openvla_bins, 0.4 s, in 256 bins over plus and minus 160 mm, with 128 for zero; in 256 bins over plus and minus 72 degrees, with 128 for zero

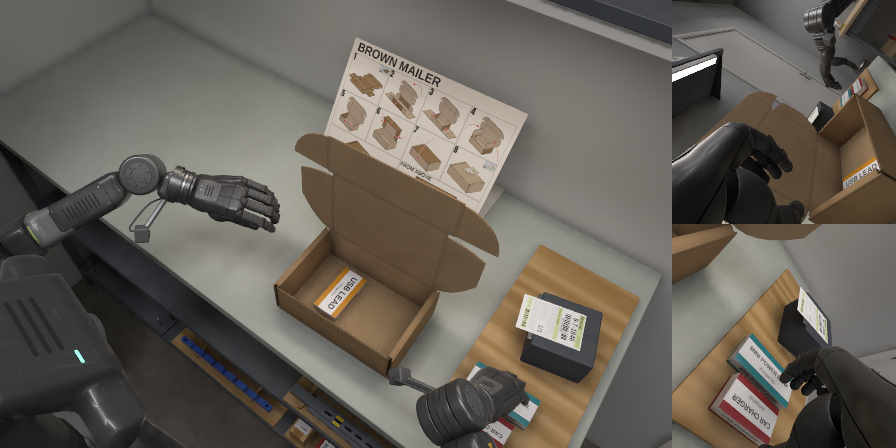R 250 311 898, 25 71 66, 60 -65 47, 69, tips 15 5 124, 21 88 125, 4 89 125, -12 89 122, -27 91 109. L -136 1 1002, 62 38 69, -75 0 67, 32, tips 15 -23 124, 21 -70 126, 4 -71 125, -13 -71 121, -27 -73 110. Base. Camera 1832, 1 -61 -79

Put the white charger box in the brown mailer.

127 142 144 128 128 128 183 128 128 128 128 128 128 128 128 128 128 128 128 128 128 128 128 128 128 128 128 128 84 128 128 128 128 128 128 128 128 128 128 128 128 128 128 128 128 128 128
